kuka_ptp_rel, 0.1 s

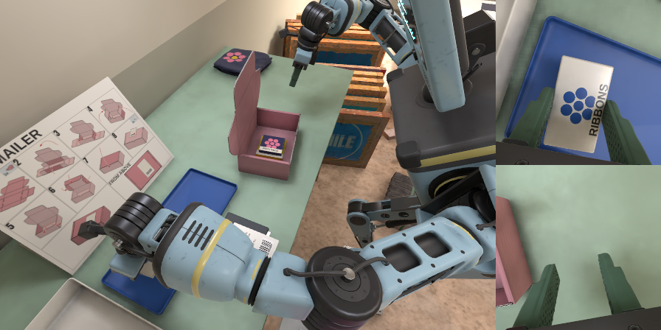R joints 154 55 -98 115 -79 90 -121, 499 -258 141, 21 1 -98, 1 -100 -1, 40. L joints 139 44 -102 53 97 -75 8, 716 443 78, 32 0 -95, -2 -100 0, 48. Torso joints 264. Base. Camera 423 593 641, 19 -63 -75, -96 -27 -2

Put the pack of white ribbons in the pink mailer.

R: PTP_REL {A1 -0.31, A2 0.19, A3 -0.19, A4 0.21, A5 -0.25, A6 -0.29, A7 -0.01}
L: PTP_REL {A1 1.92, A2 2.12, A3 -1.60, A4 7.27, A5 -0.44, A6 0.15, A7 5.06}
L: GRIP(43.9)
SET_torso({t1 2.6})
